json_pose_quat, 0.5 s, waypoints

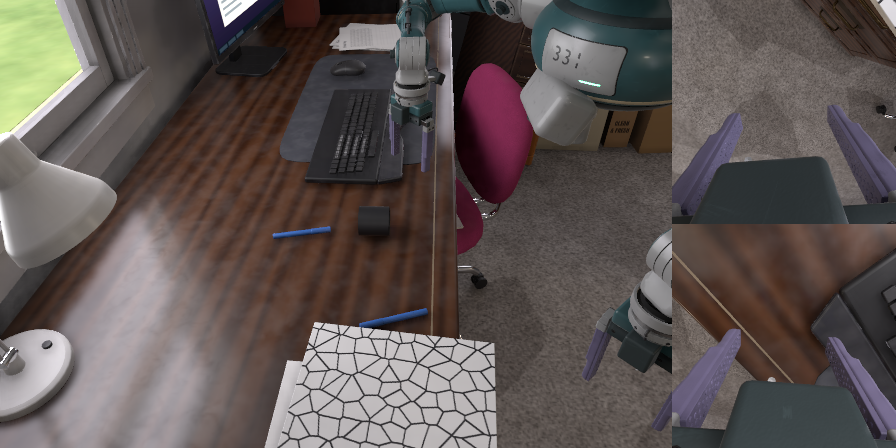R 189 -293 860, 0 0 -100, 0 -100 0, 80. L 397 295 880, 0 0 -100, 0 -100 0, 80. Camera 872 387 1486, -44 -63 -64, -78 62 -7
{"right": {"position": [0.189, -0.293, 0.860], "rotation": [0.001, 1.000, 0.001, 0.000], "gripper": 0.080}, "left": {"position": [0.397, 0.295, 0.880], "rotation": [0.000, 1.000, 0.000, 0.000], "gripper": 0.080}}

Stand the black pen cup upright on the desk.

{"right": {"position": [0.284, -0.231, 0.860], "rotation": [0.062, 0.956, -0.245, 0.149]}, "left": {"position": [0.397, 0.295, 0.879]}}
